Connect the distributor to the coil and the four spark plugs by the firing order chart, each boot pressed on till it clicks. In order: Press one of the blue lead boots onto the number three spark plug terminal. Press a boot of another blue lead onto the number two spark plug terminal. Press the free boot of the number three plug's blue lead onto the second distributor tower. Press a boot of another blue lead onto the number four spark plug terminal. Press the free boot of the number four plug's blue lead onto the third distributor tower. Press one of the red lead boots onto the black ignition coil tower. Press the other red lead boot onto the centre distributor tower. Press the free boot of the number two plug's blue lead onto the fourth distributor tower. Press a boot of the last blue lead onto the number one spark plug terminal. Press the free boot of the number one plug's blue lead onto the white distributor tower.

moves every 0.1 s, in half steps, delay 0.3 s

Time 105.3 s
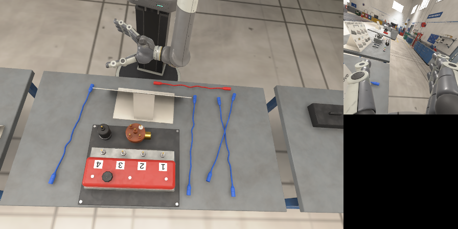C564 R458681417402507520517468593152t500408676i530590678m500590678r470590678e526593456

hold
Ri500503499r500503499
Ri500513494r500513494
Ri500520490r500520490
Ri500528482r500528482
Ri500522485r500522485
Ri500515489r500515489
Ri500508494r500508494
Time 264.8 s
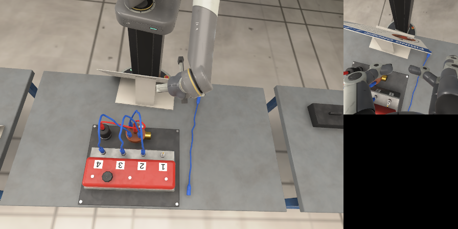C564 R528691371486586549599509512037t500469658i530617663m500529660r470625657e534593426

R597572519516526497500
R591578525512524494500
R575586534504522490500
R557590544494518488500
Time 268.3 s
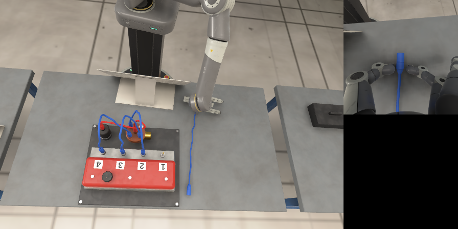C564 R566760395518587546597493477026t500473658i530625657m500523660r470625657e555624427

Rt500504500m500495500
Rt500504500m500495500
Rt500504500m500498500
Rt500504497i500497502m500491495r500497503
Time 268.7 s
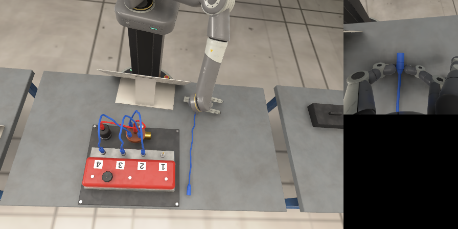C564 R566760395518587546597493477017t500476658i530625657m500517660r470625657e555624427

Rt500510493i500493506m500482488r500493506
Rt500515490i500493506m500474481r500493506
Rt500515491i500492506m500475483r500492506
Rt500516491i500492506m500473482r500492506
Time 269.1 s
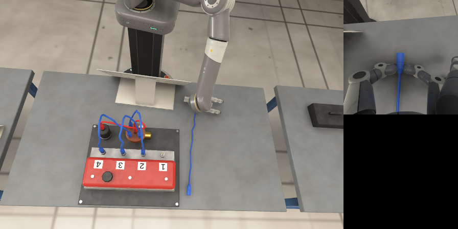C564 R566759395518587546597493477013t500479658i530623658m500515660r470624658e555624427

Ri500492506r500492506
Rt500518490i500492505m500472481r500492506
Ri500492505
R498496502502500504500i500492505r500492506
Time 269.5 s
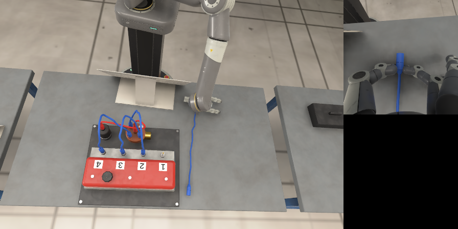C564 R566759395518587546597492477011t500480657i530614666m500514659r470619661e555624427

R500474502502498508500i500492505
R500446502502494512500i500492504m500471481r500492506
R504418504505486520500r500492505
R506404508505478530500i500496502r500492505
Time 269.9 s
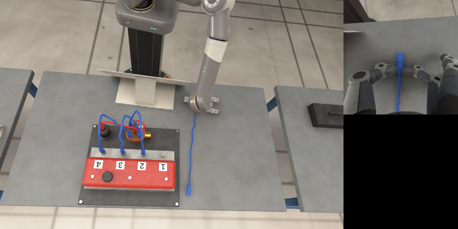C564 R566758395518587546597493477011t500480657i530604672m500514659r470616664e555622428

R508400510505470540500i500496501r500492505e522482549
R508400512508464546500i500497501r500492505e523498545
R508402512506462548500e523506537
R508406514506462546500
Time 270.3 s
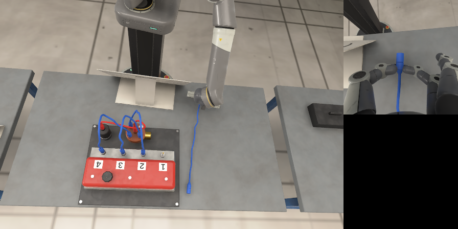C564 R566740396497587549599510489011t500480657i530597675m500514660r470606671e558615437

R507408518505460546500
R507408518504458546500
R509402522501458544500
R509396526497458540500
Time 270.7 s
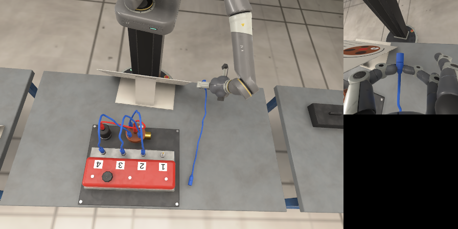C564 R567718399455577545589542517011t500480657i530594676m500514660r470599675e562615445

R507388528495458536500
R505382528491460530500
R507380528487464520500
R507378528482468513500
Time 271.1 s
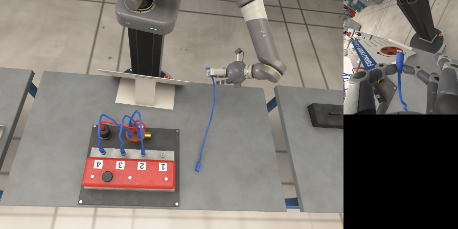C564 R568696403423559525563566540011t500480657i530594676m500514660r470599675e566613458

R505376522476470507500e466426577
R504378512470474501500e456424565
R508384488466480495500
R509400460464486495500
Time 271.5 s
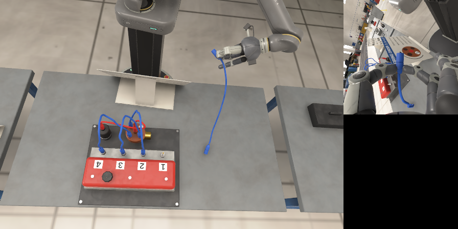C564 R569669408413549497543578545011t500480657i530594676m500514660r470599675e561598477

R507444422470492501500
R506490392478498507500
R502524380486502508500e548574446
R494544382492502506500e554594452
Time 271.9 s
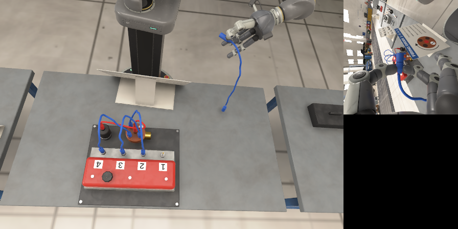C564 R571646403416548473540587529011t500480657i530594676m500514660r470599675e556591482

R486554388494500504500e551604456
R480558393494500500500e538600453
R475564395494498494500e524582449
R469568397494496490500e512566452
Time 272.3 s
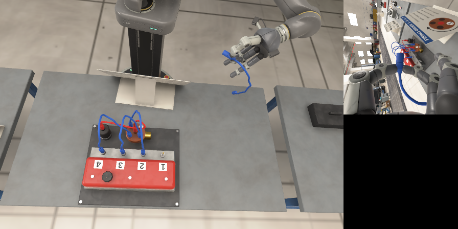C564 R570651377414541471536591521011t500480657i530594676m500514660r470599675e567610470

R461570403489496484500e507552462
R455572407485496480500e503542476
R447572414483494475500e504528490
R437572420479492469500e506518506
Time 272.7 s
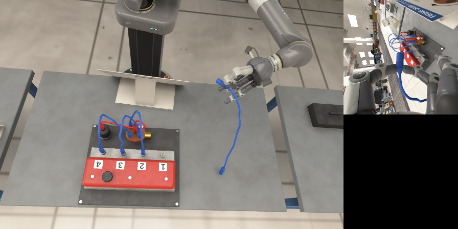C564 R565665355415543469540590516011t500480657i530594676m500514660r470599675e570626458

R432572428475492465500e511524518
R430570434471492463500
R428570440469494463500
R426570444467496463500
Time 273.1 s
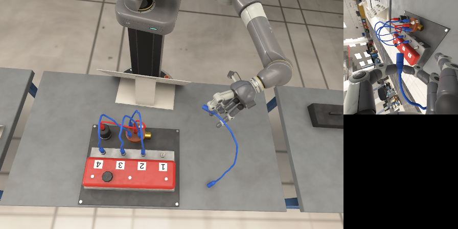C564 R552680336425554460557582505011t500480657i530594676m500514660r470599675e571632456

R422574447465498461500
R420578449463500461500
R422580453463502463500
R429578456465504467500
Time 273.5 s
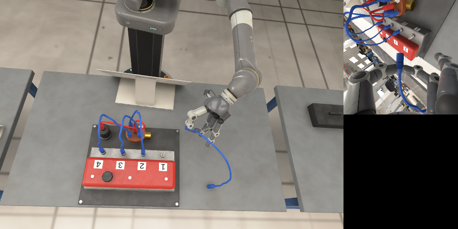C564 R537696323442560445577563489011t500480657i530594676m500514660r470599675e572636457

R445568468473502477500e491520464
R461556479483502485500e491514470
R478542487490502490500e493512478
R488532492e496510486
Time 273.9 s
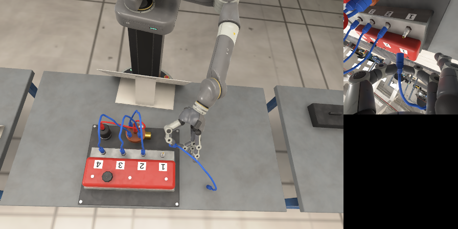C564 R522712312455557431589537473011t500480657i530594676m500514660r470599675e571642451

R494516496e496502488
Re498500494
hold
R500500500
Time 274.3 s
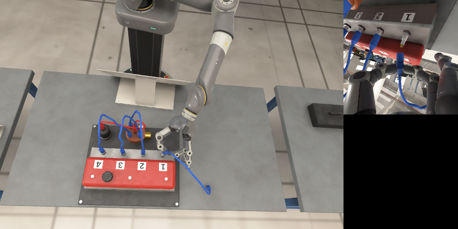C564 R518721309457555428590531470011t500480657i530594676m500514660r470599675e570644447

hold
hold
hold
hold
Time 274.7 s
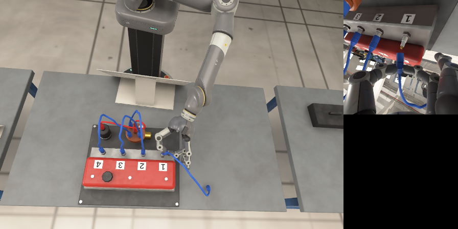C564 R518721309458555428590530470011t500480657i530594676m500514660r470599675e570644447

hold
hold
hold
hold
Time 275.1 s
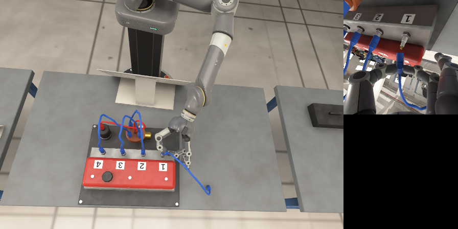C564 R518721309458555428590530470011t500480657i530594676m500514660r470599675e570644447

R502482502496496500500
R506462504494492502500
R508448506492490506500
R510438506490488508500
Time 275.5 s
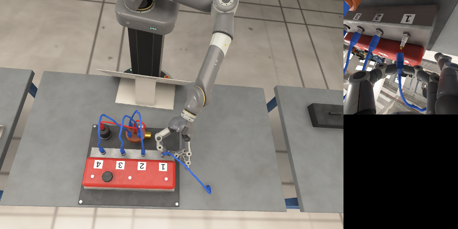C564 R518720309458554427590530470011t500480657i530594676m500514660r470599675e570643448

R512430506488486508500m500471479
R510424508488486508500
R510422512488486508500
R514422514486484508500
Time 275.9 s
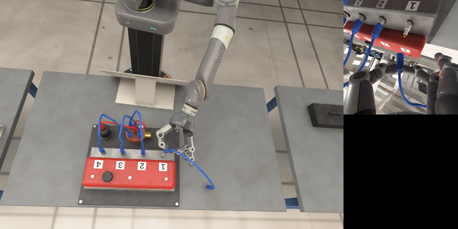C564 R520708310462548421591533476011t500480657i530594676m500514660r470599675e571634453

R515422516486484508500
R515422518488486508500
R515424520488486508500
R513426520486486508500
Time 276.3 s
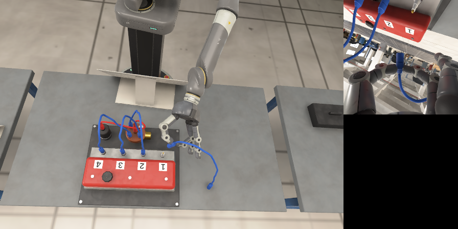C564 R524690312470538413592537484011t500480657i530594676m500514660r470599675e569620459

R513432518488488508500e479444527
R511440516490490506500e473440517
R508452512490490504500e472446511
R506464510492492504500t500519489m500470479e474458507
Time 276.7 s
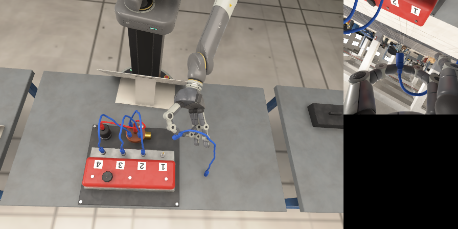C564 R527674317477528407590542491011t500480657i530594676m500514660r470599675e565607466

R504480504e484476503
hold
R500500500
hold
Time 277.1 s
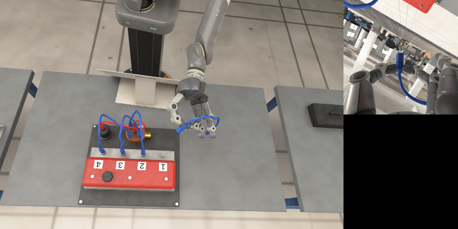C564 R529664319482522404589545494011t500480657i530594676m500514660r470599675e560597468

hold
hold
hold
hold
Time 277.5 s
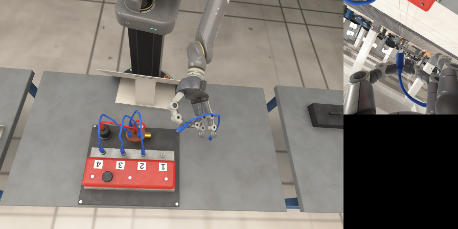C564 R529664319482522404589545494011t500480657i530594676m500514660r470599675e560597468

hold
hold
hold
hold
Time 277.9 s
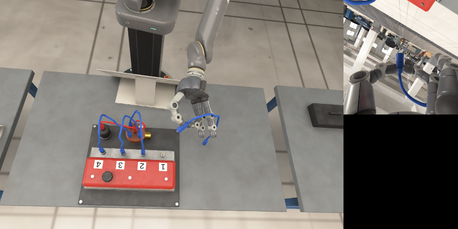C564 R529664319482522404589545494011t500480657i530594676m500514660r470599675e560597468

hold
hold
hold
hold
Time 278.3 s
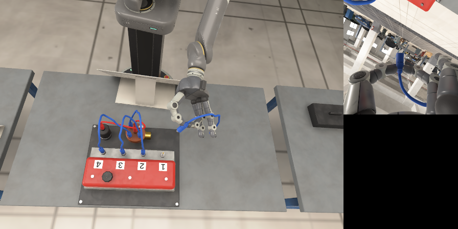C564 R529664319482522404589545494011t500480657i530594676m500514660r470599675e560597468

hold
hold
hold
hold
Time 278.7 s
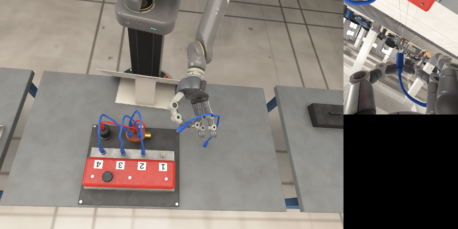C564 R529664319482522404589545494011t500480657i530594676m500514660r470599675e560597468

hold
hold
hold
hold
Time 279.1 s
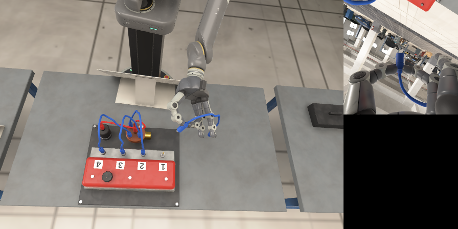C564 R529664319482522404589545494011t500480657i530594676m500514660r470599675e560597468

hold
hold
hold
hold
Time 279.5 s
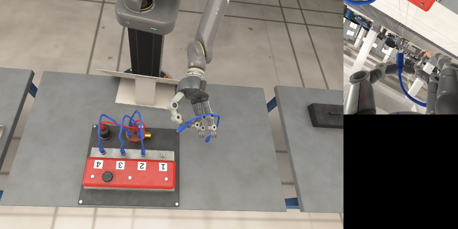C564 R529664319482522404589545494011t500480657i530594676m500514660r470599675e560597468

hold
hold
hold
hold
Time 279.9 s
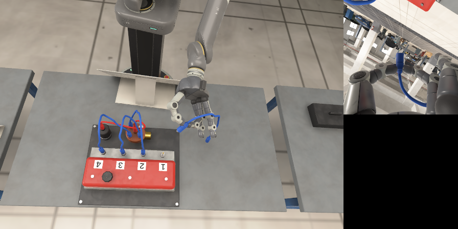C564 R529664319482522404589545494011t500480657i530594676m500514660r470599675e560597468

hold
hold
hold
hold
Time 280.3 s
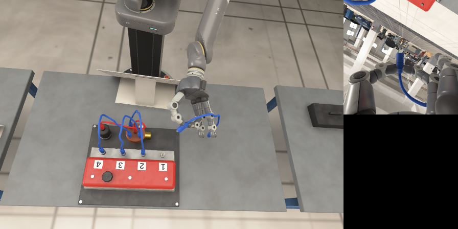C564 R529664319482522404589545494011t500480657i530594676m500514660r470599675e560597468

hold
hold
hold
hold
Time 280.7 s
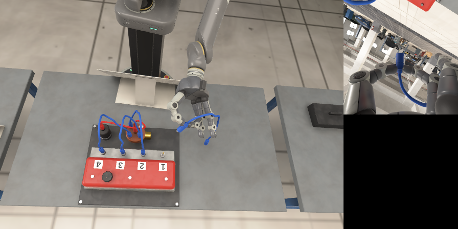C564 R529664319482522404589545494011t500480657i530594676m500514660r470599675e560597468

hold
hold
hold
hold
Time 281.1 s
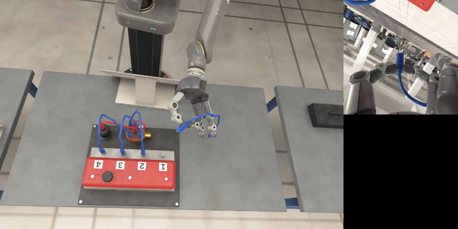C564 R529664319482522404589545494011t500480657i530594676m500514660r470599675e560597468

hold
hold
hold
hold
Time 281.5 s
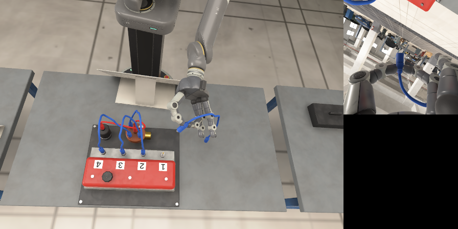C564 R529664319482522404589545494011t500480657i530594676m500514660r470599675e560597468

hold
hold
hold
hold
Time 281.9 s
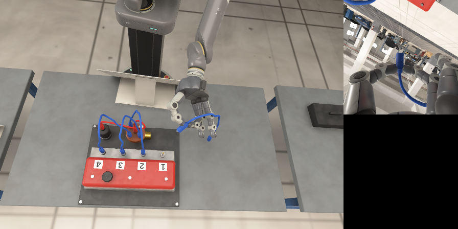C564 R529664319482522404589545494011t500480657i530594676m500514660r470599675e560597468

hold
hold
hold
hold
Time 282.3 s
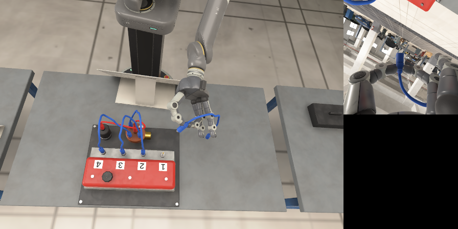C564 R529664319482522404589545494011t500480657i530594676m500514660r470599675e560597468

hold
hold
hold
hold
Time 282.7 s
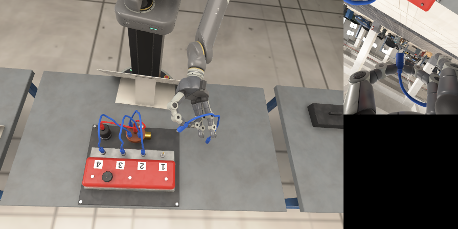C564 R529664319482522404589545494011t500480657i530594676m500514660r470599675e560597468

hold
hold
hold
hold
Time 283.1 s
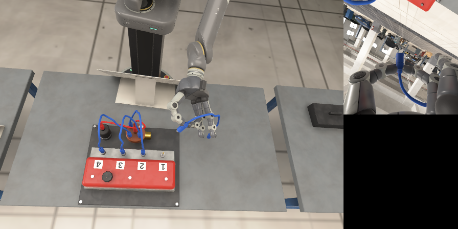C564 R529664319482522404589545494011t500480657i530594676m500514660r470599675e560597468

hold
hold
hold
hold
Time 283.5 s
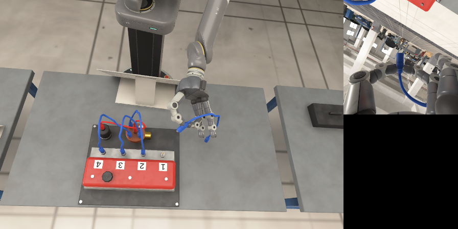C564 R529664319482522404589545494011t500480657i530594676m500514660r470599675e560597468

hold
hold
hold
hold
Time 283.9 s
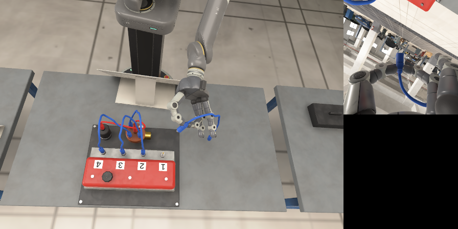C564 R529664319482522404589545494011t500480657i530594676m500514660r470599675e560597468

hold
hold
hold
hold
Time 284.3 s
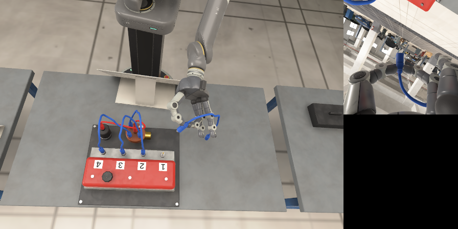C564 R529664319482522404589545494011t500480657i530594676m500514660r470599675e560597468

hold
hold
hold
hold
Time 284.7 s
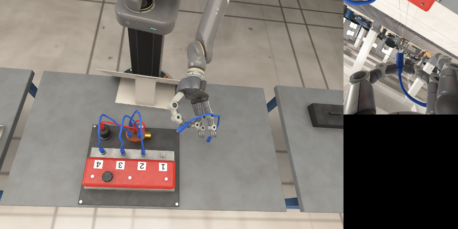C564 R529664319482522404589545494011t500480657i530594676m500514660r470599675e560597468

hold
hold
hold
hold
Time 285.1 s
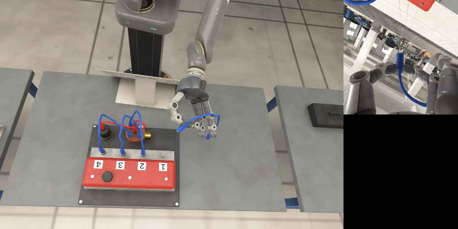C564 R529664319482522404589545494011t500480657i530594676m500514660r470599675e560597468

hold
hold
hold
hold
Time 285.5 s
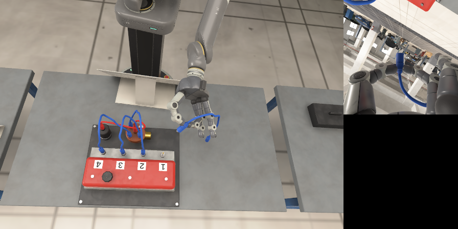C564 R529664319482522404589545494011t500480657i530594676m500514660r470599675e560597468

hold
hold
hold
hold
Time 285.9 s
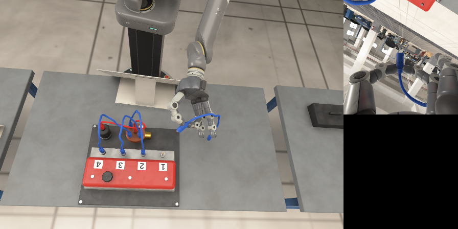C564 R529664319482522404589545494011t500480657i530594676m500514660r470599675e560597468

hold
hold
hold
hold
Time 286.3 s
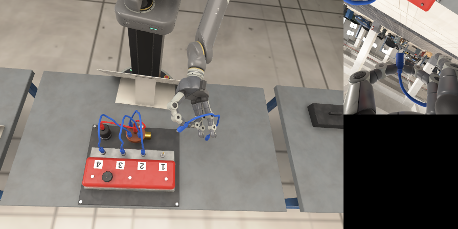C564 R529664319482522404589545494011t500480657i530594676m500514660r470599675e560597468

hold
hold
hold
hold
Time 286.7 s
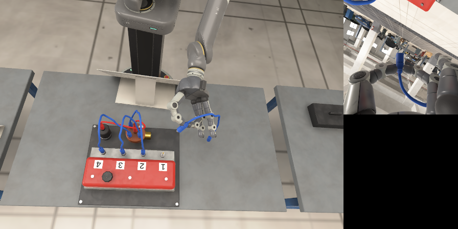C564 R529664319482522404589545494011t500480657i530594676m500514660r470599675e560597468

hold
hold
hold
hold
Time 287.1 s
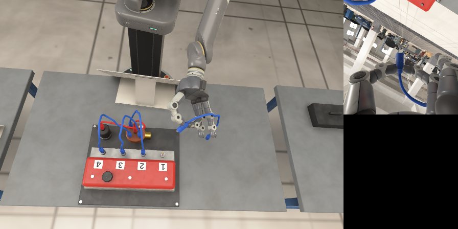C564 R529664319482522404589545494011t500480657i530594676m500514660r470599675e560597468

hold
hold
hold
hold
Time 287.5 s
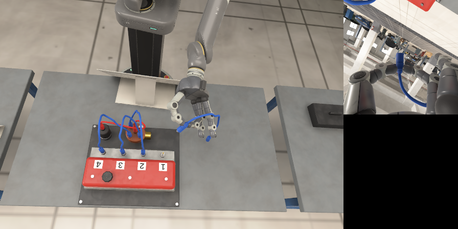C564 R529664319482522404589545494011t500480657i530594676m500514660r470599675e560597468

hold
hold
hold
hold
